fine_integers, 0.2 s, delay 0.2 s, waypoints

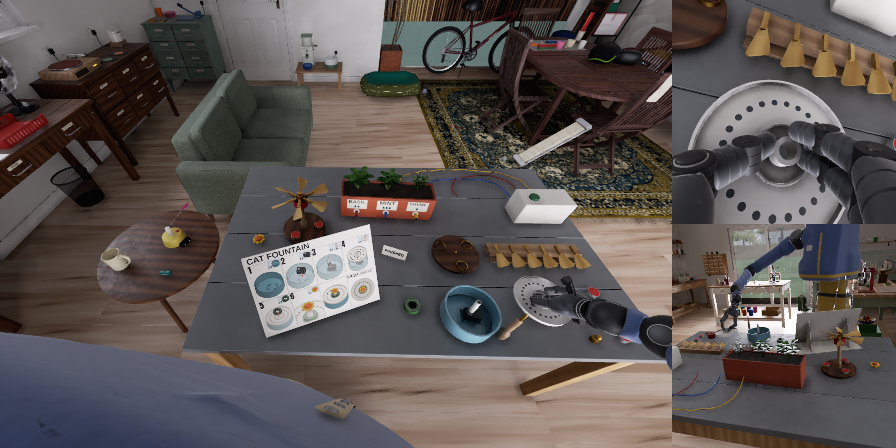R 841 -353 875, 60 17 -78, 55 -80 25, 15, tips 0 -19 176, 15 14 176, -15 23 178. Base. Camera 123 32 1713, 56 35 -75, 52 -86 -1
84091,-35253,87453,27541,9809,10327,1508,0,-1893,17584,1517,1388,17552,-1517,2342,17799,0,0,0

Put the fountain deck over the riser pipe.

84041,-35148,90348,27636,9798,10322,72,0,-1156,17312,1517,1419,17510,-1517,1382,17505,4,3,4
